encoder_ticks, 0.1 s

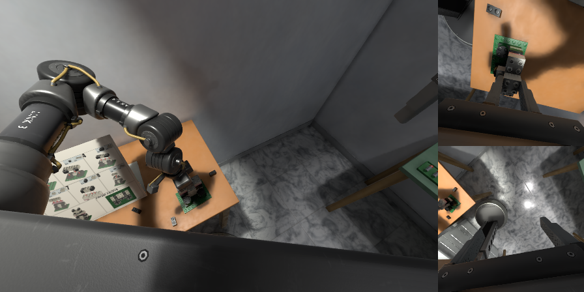R joints 159 47 -128 126 -81 44 147, 370 -350 521, 0 0 -100, 18 -98 0, 110. L joints 81 24 -112 132 -70 -29 141, 349 151 132, 8 -11 -99, 79 61 0, 30. Torso joints 836. Camera 120 7 739, 55 6 -83, 10 -99 0
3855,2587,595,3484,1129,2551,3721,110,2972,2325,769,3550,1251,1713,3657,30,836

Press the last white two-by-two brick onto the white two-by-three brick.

3855,2587,596,3485,1129,2551,3721,110,2966,2324,766,3550,1251,1704,3658,0,836
